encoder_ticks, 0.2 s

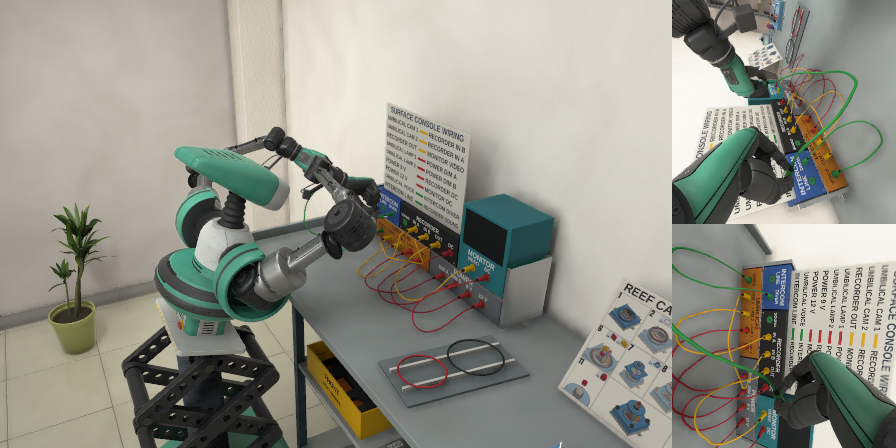R joints 151 32 -97 116 75 -93 30, 508 -86 248, 39 -62 -67, 84 54 -1, 0, tips 14 37 124, 16 58 125, 7 44 66, -10 42 58, -22 41 53. L joints 150 76 -93 128 100 -61 -34, 489 184 258, 72 15 -68, -21 98 -1, 0, tips 13 -36 124, 16 -58 126, 6 -44 66, -10 -42 59, -22 -41 53. Torso joints 129. Base. Camera -293 -1400 948, 41 80 -43, 89 -45 0
3769,2417,949,3373,2897,992,2393,0,14,37,124,16,58,125,7,44,66,-10,42,58,-22,41,53,3751,2914,991,3505,3187,1357,1659,0,13,-36,124,16,-58,126,6,-44,66,-10,-42,59,-22,-41,53,129,0,0,2048

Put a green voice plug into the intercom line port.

3768,2421,949,3374,2896,994,2392,0,14,43,122,17,53,123,7,45,66,-10,42,58,-22,41,52,3751,2910,991,3504,3185,1357,1662,0,14,-42,123,16,-52,124,6,-44,66,-10,-42,59,-21,-41,53,129,-2,25,2051
